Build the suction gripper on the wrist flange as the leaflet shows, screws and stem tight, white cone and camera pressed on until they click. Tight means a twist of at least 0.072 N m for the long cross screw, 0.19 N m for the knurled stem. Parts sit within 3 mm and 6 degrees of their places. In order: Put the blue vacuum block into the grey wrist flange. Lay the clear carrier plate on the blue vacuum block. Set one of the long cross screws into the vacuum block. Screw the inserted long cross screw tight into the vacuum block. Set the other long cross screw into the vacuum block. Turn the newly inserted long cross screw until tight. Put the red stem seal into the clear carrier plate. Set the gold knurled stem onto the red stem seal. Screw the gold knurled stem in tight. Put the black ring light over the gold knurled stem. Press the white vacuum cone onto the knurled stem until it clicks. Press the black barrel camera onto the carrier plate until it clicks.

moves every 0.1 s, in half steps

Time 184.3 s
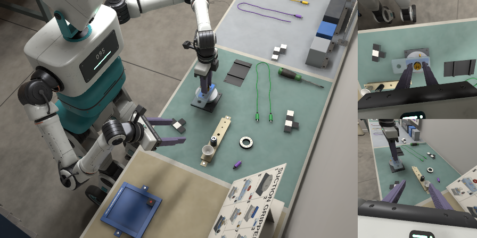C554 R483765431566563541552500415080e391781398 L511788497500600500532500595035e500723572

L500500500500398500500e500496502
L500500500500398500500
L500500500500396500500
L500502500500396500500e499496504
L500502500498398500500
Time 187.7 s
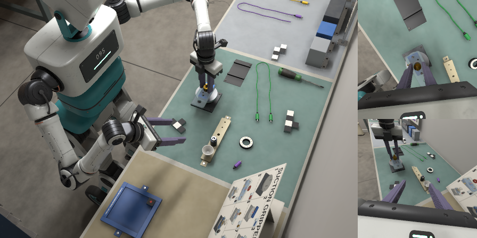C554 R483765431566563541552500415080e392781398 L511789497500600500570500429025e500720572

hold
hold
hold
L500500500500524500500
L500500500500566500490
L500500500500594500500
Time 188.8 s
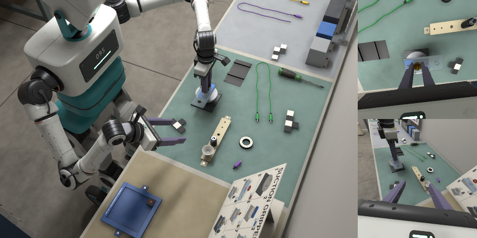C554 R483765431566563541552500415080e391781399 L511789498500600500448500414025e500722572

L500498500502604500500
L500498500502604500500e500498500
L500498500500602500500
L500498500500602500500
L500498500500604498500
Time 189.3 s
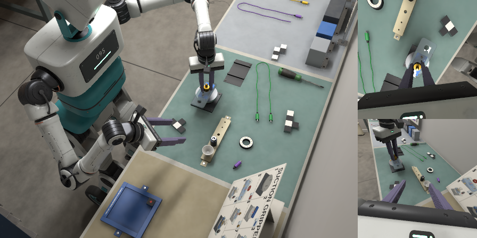C554 R483765431566563541552500415080e392781398 L511789498500600500400500497025e500722572

L500498500500604498500e500498502
L500498500500602500500
L500498500500602500500
L500498500500604498500
L500498500500604498500
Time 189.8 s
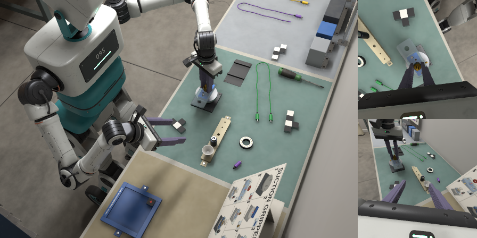C554 R483765431566563541552500415080e391781399 L511789498500600500444500583025e500723572

L500498500500602500500
L500498500500602500500e500496500
Re505502497 L500498500500604500500
L500498500500604498500e500500500
Re504502499 L500498500500602498500
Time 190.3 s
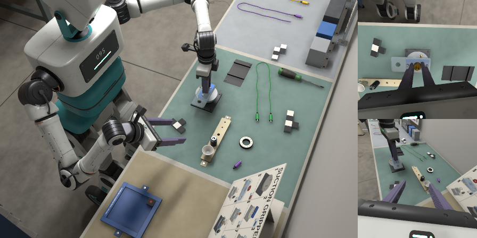C554 R483765431566563541552500415080e391781398 L511789497500600500538500592025e500724572

L500498500500602500500e500498500
L498498500502606500500
L500498500502606498500
L500498502500580500500
L500500500500540500500
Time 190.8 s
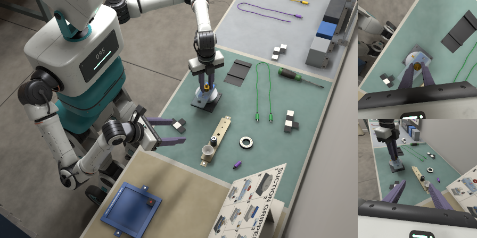C554 R483765431566563541552500415080e391781398 L511789498500600500594500533025e500724572

L500500500
hold
hold
R500500500500500500503 L500500500500500500510
hold
hold
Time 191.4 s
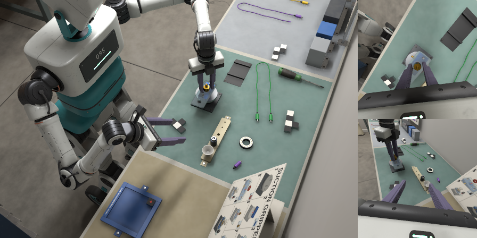C554 R483765431566563541552500415080e391781398 L511789497500600500595500531035e500724572

hold
R506502501 L500498500500476500500
R516506503 L500498500500432500500
R534514504500502502500 L500498500500402500500e500494502
R556524506 L500498500500394500500
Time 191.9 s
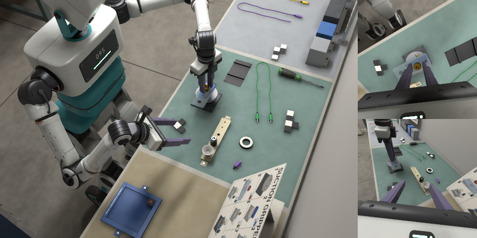C554 R488767432566564540552501415083e394780399 L511788497500600500564500577035e500724572

R574534509e541502520 L500494500500416500500
R587538512498504500500 L500490500500460500500e498490500
R593540513 L500478500
R596540511498504502500 L500464500
R596540511 L502456502
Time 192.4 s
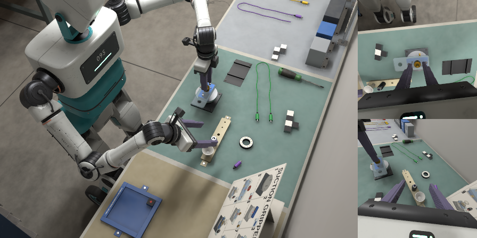C554 R513778435565566538550500413083e407779406 L511782498500600500541500591035e500721572

R596542511498504500500e548476537 L505450507
R596542511498504500500 L515452519
R593540513498504500500 L528460538
R585540512500504500500 L540470556
R575534510500504500500 L550474570
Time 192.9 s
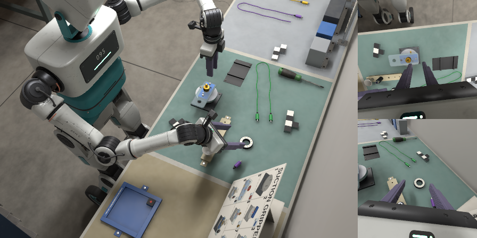C554 R538790439565567537548501412083e422770416 L518771508500600500541500591035e498717578

R558526507498504500500 L557478580
R540520505 L560482582
R522516502 L560482582
R510510502 L557482580
L550484570
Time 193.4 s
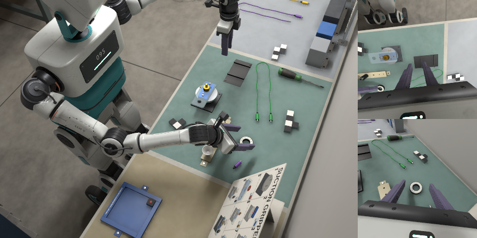C554 R546795440566567535547500412083e428764421 L534766530500600499541501591035e493718589

R502500500 L542488559
L529490540
L516494523
L508498512
hold
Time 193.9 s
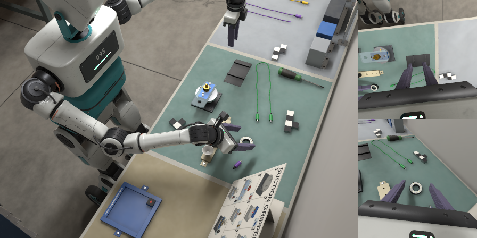C554 R546795440566567535547500412083e428764421 L540764538500600500541500591035e491718592

hold
hold
R500506502500500500487
R502510502
R505518505
R509524506
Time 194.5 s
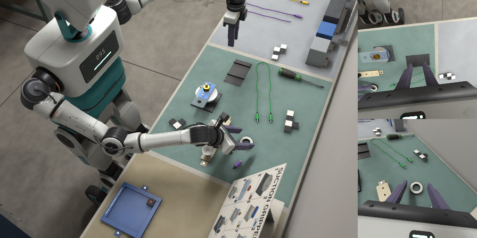C554 R547798441566567535547500412070e428765422 L540764538500600500541500591035e491718592

R511526506
R509524506500502500500
R507520505
R506516503
R504510501
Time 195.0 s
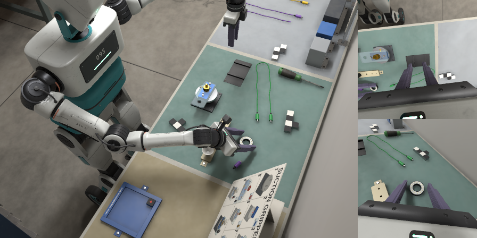C554 R549803442566567534546500411070e430764424 L540764538500600500541500591035e491718592

hold
hold
R502500500
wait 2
R500500500500500500494
hold
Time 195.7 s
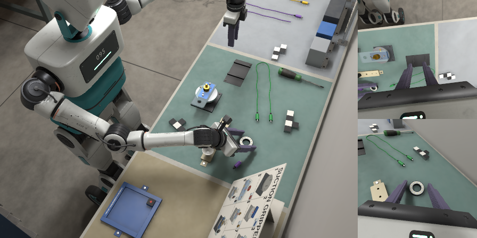C554 R549804442566567534546500411070e430764425 L540764538500600500541500591035e491718592

hold
hold
R500500500500500500494
hold
R500500500500500500494
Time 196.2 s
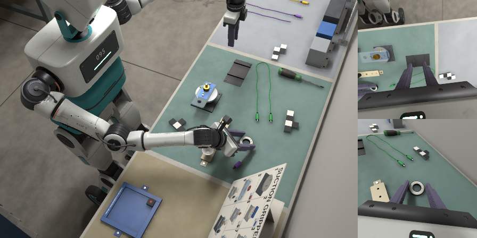C554 R549804442566567534546500411053e430764425 L540764538500600500541500591035e491718592

hold
R500500500500500500494
hold
R500498500500500500494
R500494500
R498484500
R498470500
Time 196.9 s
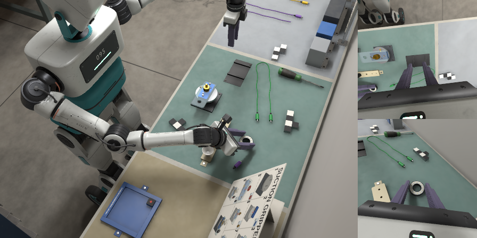C554 R549801442566567534546500411053e430764424 L540764538500600500541500591035e491718592

R498460502
R492452511500496500500e502494498
R481450525500494500500
R467454545500490500500
R454460563500486500500
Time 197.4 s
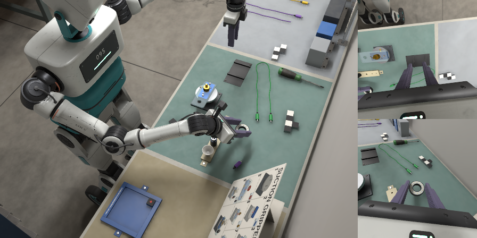C554 R544788450564567538551499414053e429764423 L540764538500600500541500591035e491718592

R445464577502482500500
R440468584502480502500e488524508
R437468586500480502500e492522513
R437468588500478500500e494518513
R437468586502478500500e495512513
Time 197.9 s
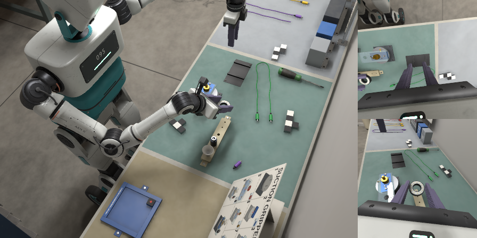C554 R526779473557567549566499425053e425771425 L540764538500600500541500591035e491718592

R438468582502480502500e499508516
R446474573500482502500
R456482561500486500500
R470490541502490500500
R481498525502494500500
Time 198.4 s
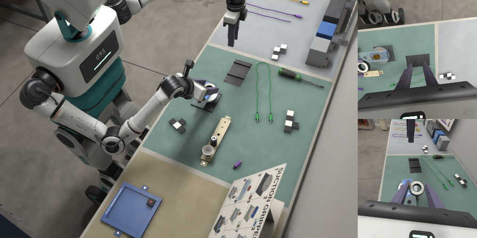C554 R514773488550567556575500434053e425773428 L540764538500600500541500591035e491718592

R492502513
R497504504500498500500
R500502500
hold
hold
hold
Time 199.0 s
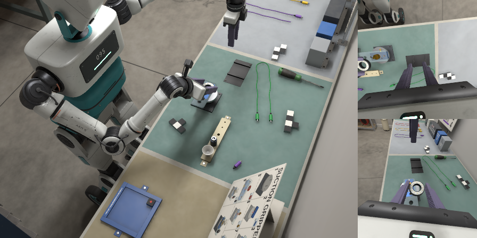C554 R513774489549567556576500435053e425774428 L540764538500600500541500591035e491718592

R500500510
R498500520
R496502532
R495504540
R496506534
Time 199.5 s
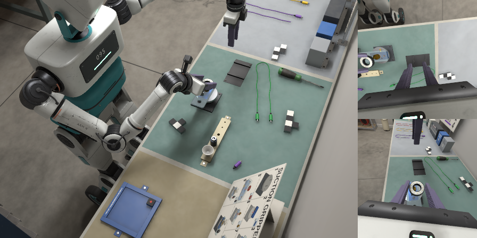C554 R513775496549567556575500434053e425774431 L540764538500600500541500591035e491718592

R498510524
R498512512
R500516502
R500518498e493510507
R500520500
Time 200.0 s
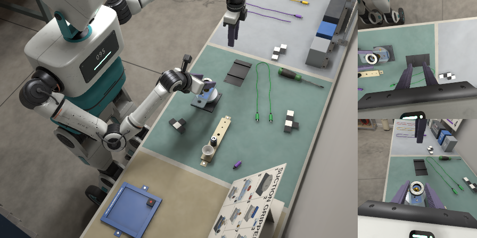C554 R512778499549567556575500434053e424776433 L540764538500600500541500591035e491718592

R500522500
R500526498
R500526500
R500522502
R500516500
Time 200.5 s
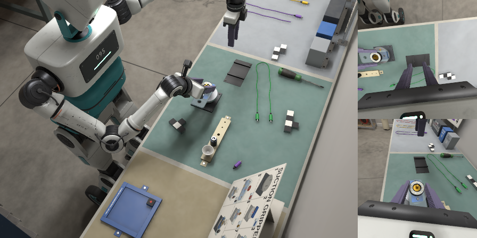C554 R512785499549567556576500434053e422779433 L540764538500600500541500591035e491718592

R500510498
hold
hold
R500500500500502502515
hold
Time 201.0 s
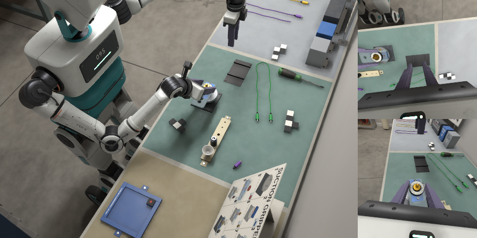C554 R512786499549567556575500434053e421779433 L540764538500600500541500591035e491718592

hold
R500500500
hold
R500494500
R500486500
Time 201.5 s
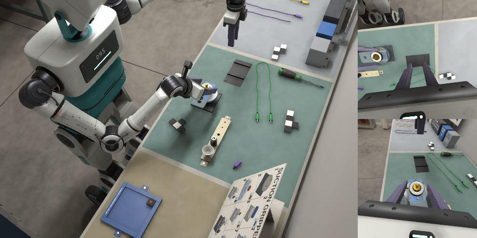C554 R512785499549567556575500434068e421779433 L540764538500600500541500591035e491718592

R500472500
R500462500
R498454498
R498452489e514484499
R497466471500506498500
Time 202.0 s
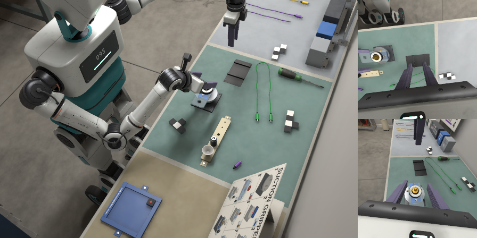C554 R512774497550567556575500433068e425775433 L540764538500600500541500591035e491718592

R495482448500510498500
R493500426500514498500
R492512411502516498500
R491518403502518498500e457528459
R490518401503518496500e454528463
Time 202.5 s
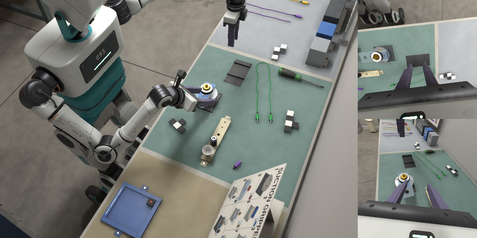C554 R510775474559565548563500423068e418779423 L540764538500600500541500591035e491718592

R490518401503518496500e452524463
R490518401500518498500e454518465
R490518401500518498500e455516467
R490518401502518498500
R491518403502518498500
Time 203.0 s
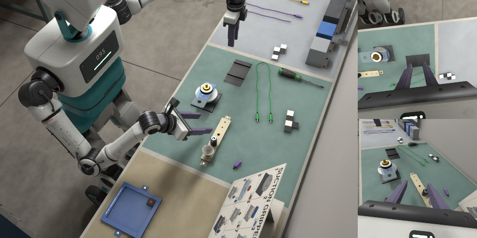C554 R508780446568562538549500413068e404785413 L540764538500600500541500591035e491718592

R491518407500518498500
R492518419500516498500
R495516436500512498500e473508491
R498514457500508498500
R501512474500506500500
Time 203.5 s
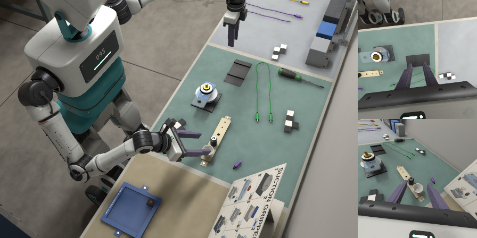C554 R506785428573561531539500408068e396787408 L540764538500600500541500591035e491718592

R502508488
R502504498
hold
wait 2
R500502500
R500502500500500498494
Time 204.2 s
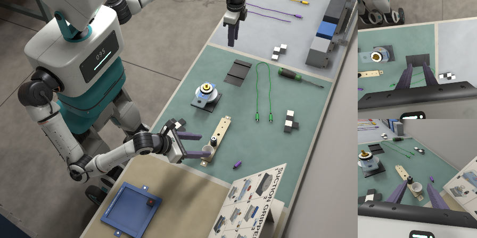C554 R507786427573561530538500407068e395787408 L540764538500600500541500591035e491718592

R504506501
R506510501500500500500
R511520504
R515528507
R515532507500500500494
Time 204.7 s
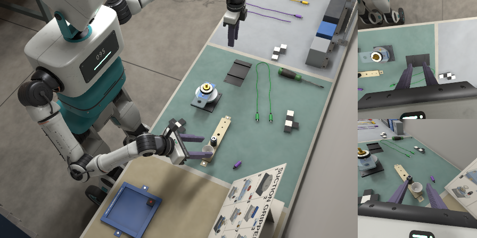C554 R509790428574561530538500408062e395788409 L540764538500600500541500591035e491718592

R515532505
R513528505500500500496
R509522504
R506514503
R504506501
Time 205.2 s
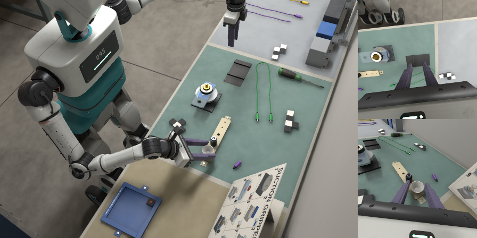C554 R512797429573561530538500408052e395789411 L540764538500600500541500591035e491718592

hold
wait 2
R500500500500500500460
R500500500500500500460
R500500500500500500460
hold
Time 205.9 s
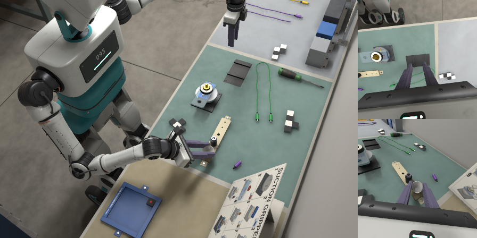C554 R512797429574561530538500408035e395789411 L540764538500600500541500591035e491718592

R500500500500500500490
R500500500500500500490
R500496500500500500490
R500490500500500500490
R500480500500500500490
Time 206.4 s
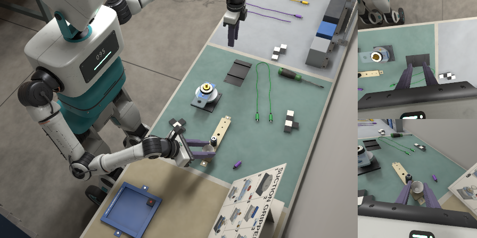C554 R512796429573561530538500408040e396789411 L540764538500600500541500591035e491718592

R500468500500500500490
R499458506500500500490e516490499
R497450514500496500500e520488500
R496450532500492500500
R494456554500486500500
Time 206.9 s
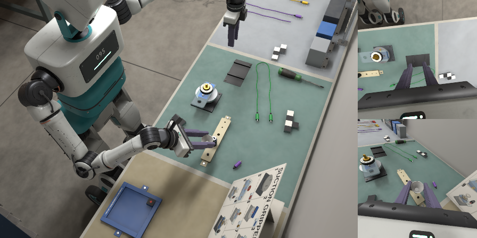C554 R512783435572561533542500409041e400786410 L540764538500600500541500591035e491718592

R493460574500480500500
R492460588500476500500
R490464596500476500500
R490464598500474500500e540486526
R490464596500474500500e542484528
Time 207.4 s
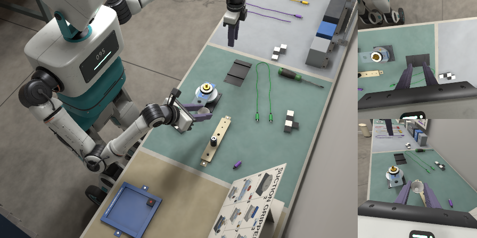C554 R509773460563561549562500421042e410782414 L540764538500600500541500591035e491718592

R491466594500476500500e542480526
R491468584500478500500e536482525
R491474570502480500500
R493484552502486500500
R496494532500492500500
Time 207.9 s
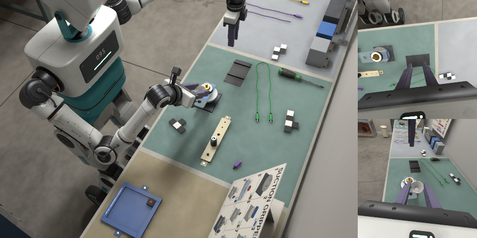C554 R506766479553561559574500433042e419777421 L540764538500600500541500591035e491718592

R499500518500496500500
R499504506
R500504500
hold
hold
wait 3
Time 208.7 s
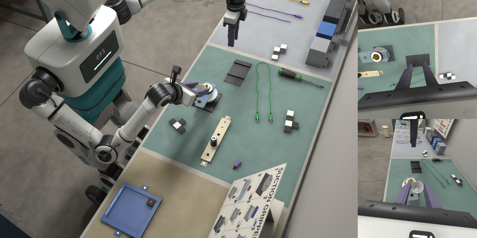C554 R506767481553561560575500434042e419777421 L540764538500600500541500591035e491718592

R504502509
R508506522
R515510541
R520512557500500498500
R523514563e513502541
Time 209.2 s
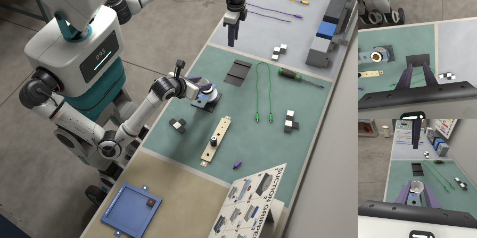C554 R510769491553560560575500434042e422777426 L540764538500600500541500591035e491718592

R521516561502500498500e512504543
R516516546
R509514526
R504512511
R501512504
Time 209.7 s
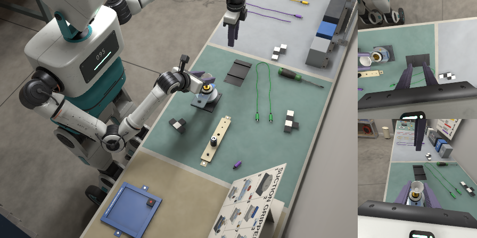C554 R513773500553560560575500434042e423777433 L540764538500600500541500591035e491718592

R500512500
R500510500
R500508500
hold
L502500500
hold
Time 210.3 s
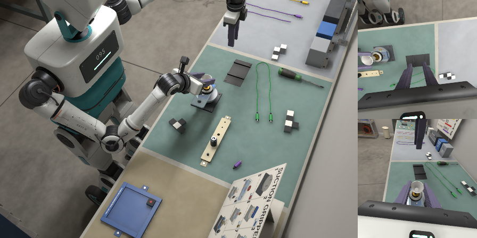C554 R513775500553560560575500434042e422778433 L540764538500600500541500591035e491718592

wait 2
R502500500
R502496500
R500486500
R498478498
R498478491
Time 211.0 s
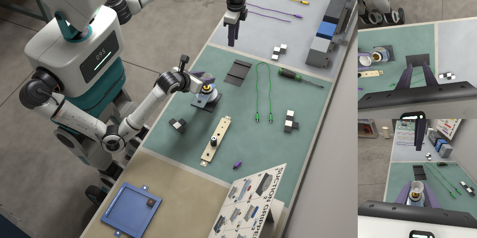C554 R513772500553560560575500434042e423777432 L540764538500600500541500591035e491718592

R494480487
R492486478
R491492472
R489494470
R489494470e492502488
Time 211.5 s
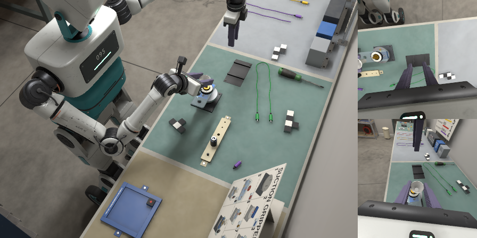C554 R511769493553560560575500434042e423776428 L540764538500600500541500591035e491718592

R489496470498500502500e492502488
R487498469e493502484
R489496470
R489494470
R491494474
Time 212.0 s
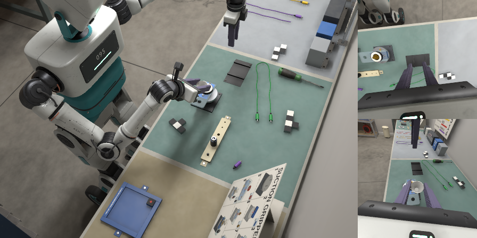C554 R508767485553560560575500434042e420777424 L540764538500600500541500591035e491718592

R490496476
R493498482
R498500491
R499500496
hold
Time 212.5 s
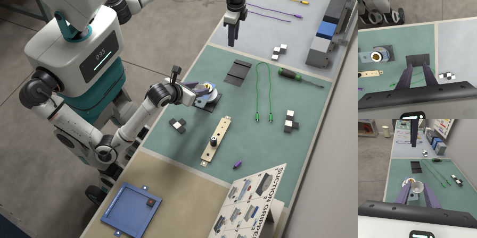C554 R506767481552561560575500434042e419777421 L540764538500600500541500591035e491718592

R500500500
hold
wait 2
R504502509
R508506522
R515510541
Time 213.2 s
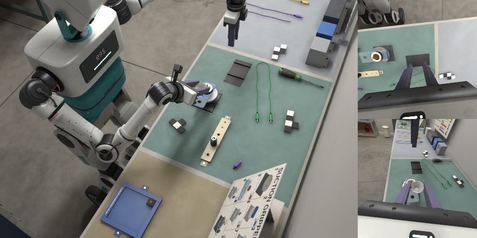C554 R507768484552561560575500434042e420777423 L540764538500600500541500591035e491718592

R520512557502500498500
R523514563e512504543
R523516561
R516516546
R509514526
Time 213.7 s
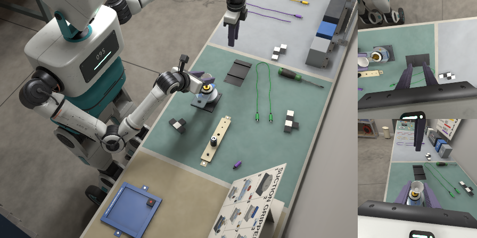C554 R513772499553560560575500434042e423777432 L540764538500600500541500591035e491718592

R504512513
R501512504
R500512500
R500510500
R500508500
